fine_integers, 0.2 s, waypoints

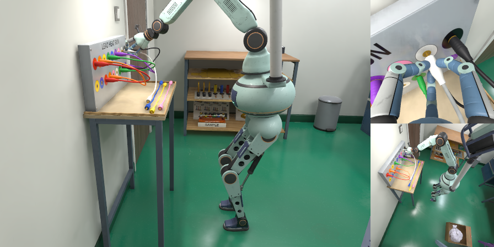R 682 -167 1041, 80 -24 -55, -58 -55 -60, 15, tips 0 -13 143, 16 7 145, -16 7 145. Base. Camera 273 1530 1245, 4 -93 -36, -100 -4 1
68213,-16709,104069,-21974,13432,-13428,1547,0,-1289,14301,1571,731,14471,-1564,659,14466,0,0,0

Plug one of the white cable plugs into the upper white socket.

69033,-16793,103968,-21994,13412,-13428,88,0,378,13276,-1329,-869,12371,1536,-741,12266,10,-2,2
